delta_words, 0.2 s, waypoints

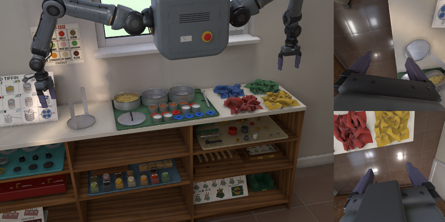R 663 697 1870, 0 100 0, 98 0 21, 94. L -642 741 1622, 8 100 0, 16 -1 99, 94. Base. Camera 1822, -2 45 89, 100 4 0

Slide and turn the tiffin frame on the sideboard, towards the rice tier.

R right 0 L right 0 B529461501
